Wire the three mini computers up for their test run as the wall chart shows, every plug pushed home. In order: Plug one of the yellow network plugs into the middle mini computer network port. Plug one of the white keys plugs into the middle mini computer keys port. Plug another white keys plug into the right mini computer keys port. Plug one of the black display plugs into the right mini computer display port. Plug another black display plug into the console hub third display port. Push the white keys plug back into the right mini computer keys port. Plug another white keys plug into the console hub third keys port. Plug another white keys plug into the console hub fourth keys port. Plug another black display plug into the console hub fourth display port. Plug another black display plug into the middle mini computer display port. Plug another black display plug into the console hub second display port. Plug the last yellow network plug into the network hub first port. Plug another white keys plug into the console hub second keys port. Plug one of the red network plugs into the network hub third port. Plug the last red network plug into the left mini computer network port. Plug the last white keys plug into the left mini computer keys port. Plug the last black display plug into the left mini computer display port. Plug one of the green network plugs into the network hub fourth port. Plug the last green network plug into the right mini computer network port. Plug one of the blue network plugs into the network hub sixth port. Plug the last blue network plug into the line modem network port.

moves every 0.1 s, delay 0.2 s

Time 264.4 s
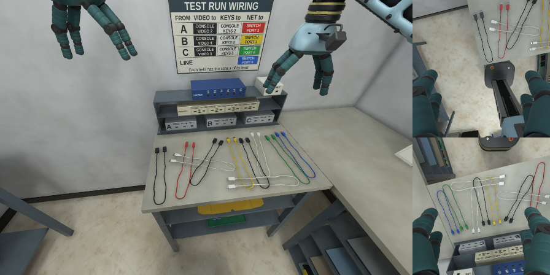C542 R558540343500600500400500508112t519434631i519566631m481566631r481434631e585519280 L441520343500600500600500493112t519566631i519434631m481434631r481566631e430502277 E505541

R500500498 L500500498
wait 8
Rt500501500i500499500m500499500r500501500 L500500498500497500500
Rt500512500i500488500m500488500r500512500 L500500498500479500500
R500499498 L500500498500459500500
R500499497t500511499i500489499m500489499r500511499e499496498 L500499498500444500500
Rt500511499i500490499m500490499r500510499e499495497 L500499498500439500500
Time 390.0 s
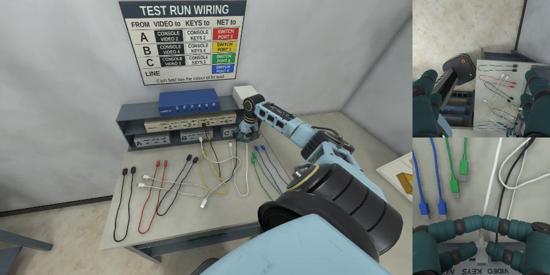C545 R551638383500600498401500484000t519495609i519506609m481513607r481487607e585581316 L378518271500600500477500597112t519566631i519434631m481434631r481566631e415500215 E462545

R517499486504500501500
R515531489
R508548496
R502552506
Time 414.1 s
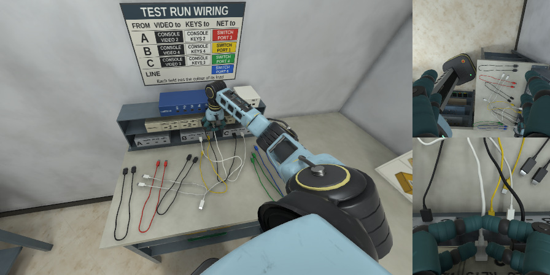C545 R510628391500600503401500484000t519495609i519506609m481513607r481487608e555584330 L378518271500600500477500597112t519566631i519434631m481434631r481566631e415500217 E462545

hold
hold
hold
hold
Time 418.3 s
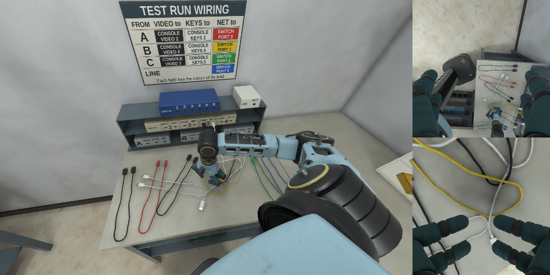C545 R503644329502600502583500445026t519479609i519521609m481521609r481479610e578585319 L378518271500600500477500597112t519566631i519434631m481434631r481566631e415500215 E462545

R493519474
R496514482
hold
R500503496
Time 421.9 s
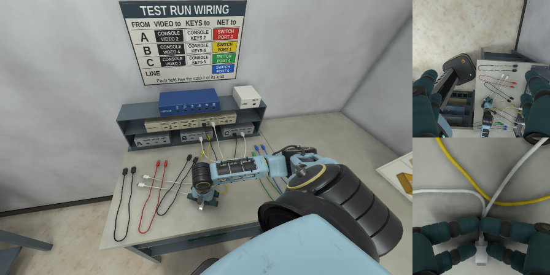C545 R499663316502600507596500474000t519491605i519506603m481514607r481487607e573594315 L378518271500600500477500597112t519566631i519434631m481434631r481566631e415500215 E462545

Ri500504503
Rm500498501r500502501
hold
Rm500497501
R501500499i500499500
R501497499r500503500
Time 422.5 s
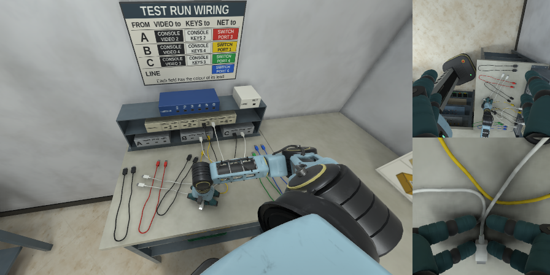C545 R499663316502600507596500474010t519487609i519513609m481514610r481486610e573594315 L378518271500600500477500597112t519566631i519434631m481434631r481566631e415500216 E462545

R500495499m500497500
R500493499m500497499
R500492498m500496498r500504498
R501493498m500496497
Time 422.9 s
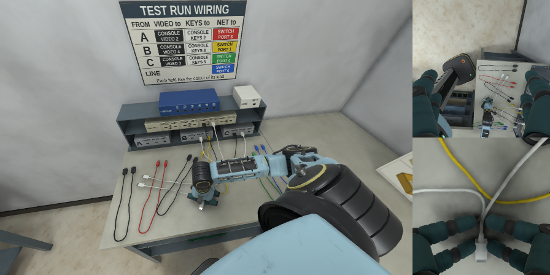C545 R499662316502600507596500474009t519487609i519512609m481514611r481486611e573594315 L378518271501600500477500597112t519566631i519434631m481434631r481566631e415500215 E462545

Rr500504497
Rm500496496
Rm500496496r500505496
Rt500505500i500495500m500497498r500503498
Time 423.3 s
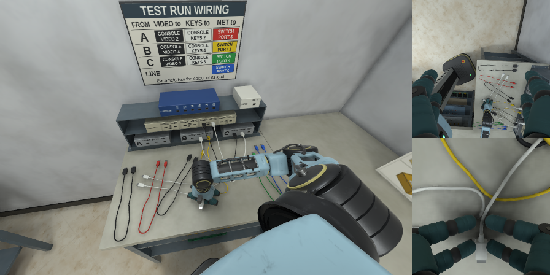C545 R499660316502600507596500474009t519487609i519512609m481514611r481486611e573593316 L378518271500600500477500597112t519566631i519434631m481434631r481566631e415500215 E462545

Rm500498499r500502499
Rt500505500i500495500m500498499
Rt500505500i500495500
Rt500501499i500497498m500495497r500505497
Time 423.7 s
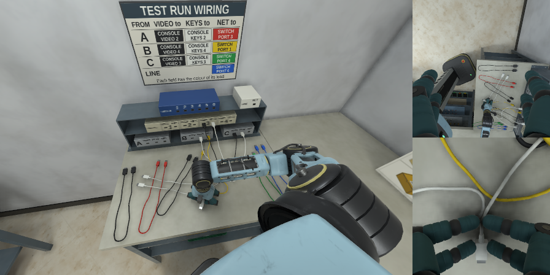C545 R499660316502600507596500474001t519491609i519509609m481514610r481486611e573593316 L378518271500600500477500597112t519566631i519434631m481434631r481566631e415500215 E462545

Rt500505496i500492493m500488492r500512492
Rt500509492i500486487m500482486r500518486
Rt500511490i500483484m500479482r500521482
Rt500510491i500484485
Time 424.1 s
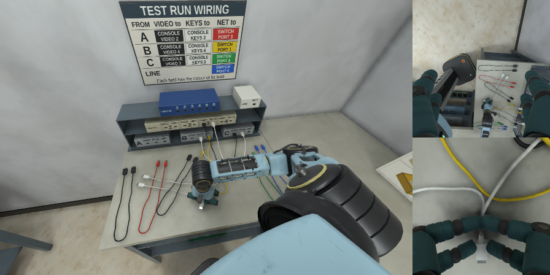C545 R499660316502600507596500474000t519494608i519505608m481513610r481487610e573593316 L378518271500600500477500597112t519566631i519434631m481434631r481566631e415500215 E462545

hold
hold
R501494501
R503487502500501500500
R507478506500506500500
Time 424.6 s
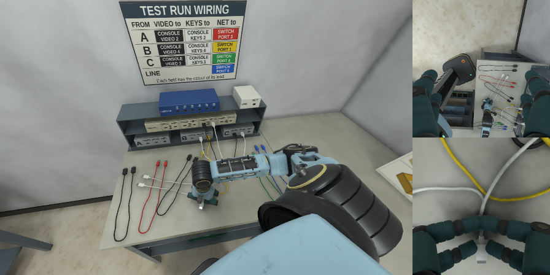C545 R499660316502600507596500474000t519495608i519505608m481513610r481487610e573593316 L378518271500600500477500597112t519566631i519434631m481434631r481566631e415500215 E462545

R512471509500513500500
R518465514499522501500
R524462519499529501500
R528462524498537501500
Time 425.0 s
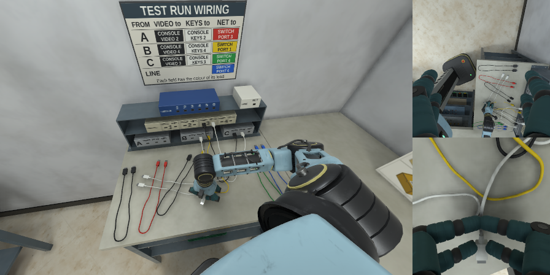C545 R501652318502600507594500465000t519495608i519505608m481513610r481487610e576590317 L378518271501600500477500597112t519566631i519434631m481434631r481566631e415500215 E462545

R530465526498542500500
R529470529498545501500
R527475530499545501500i500485486
R525481530499545501500
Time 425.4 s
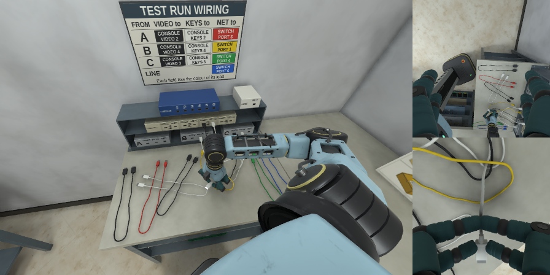C545 R510640326503600504570501428000t519495607i519505608m481513610r481487610e584579318 L378518271500600500477500597112t519566631i519434631m481434631r481566631e415500215 E462545

R523484530499546501500
R522486530499546501500
R521487530500546501500
R520488530500545501500
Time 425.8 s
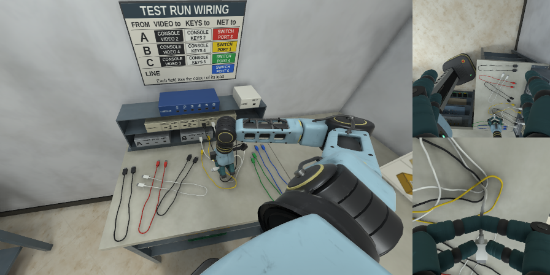C545 R519633337502600501522500403000t519495607i519505608m481513610r481487610e590568317 L378518271500600500477500597112t519566631i519434631m481434631r481566631e415500215 E462545

R519488530501545502500
R518488530501545502500
R518488531501545501500
R517489533501545501500
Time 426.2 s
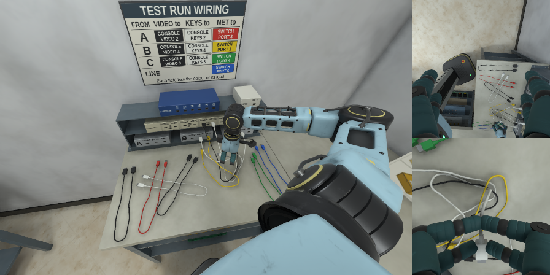C545 R525629348500600500469500405000t519495607i519505608m481513610r481487610e593560316 L378518271500600500477500597112t519566631i519434631m481434631r481566631e415500215 E462545

R517489536502545501500
R518490541502546501500
R519491545502545501500
R516495548502541501500
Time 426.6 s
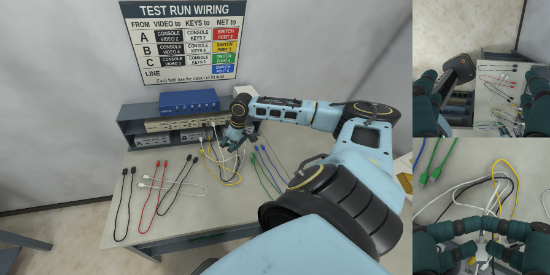C545 R531626360499600501424499435000t519495607i519505607m481513610r481487610e593557316 L378518271500600500477500597112t519566631i519434631m481434631r481566631e415500215 E462545

R512500549502535500500
R506506545502523500500
R501509538501512499500
R498510529t500507495i500489490m500483487r500517487
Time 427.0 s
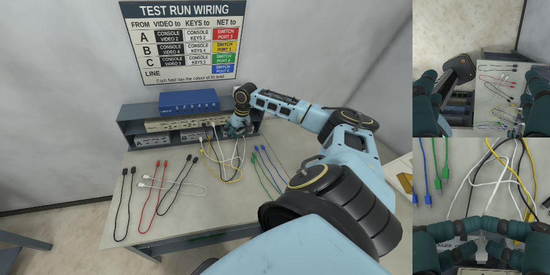C545 R536624377498600502403499477000t519495607i519505607m481513610r481487610e589565318 L378518271500600500477500597112t519566631i519434631m481434631r481566631e415500215 E462545

R497508520501501499500t500503497i500493494m500487491r500513491
R498505511t500500499i500498497m500492495r500509495
Rt500497501i500502500m500495498r500505497
Ri500502500r500505497
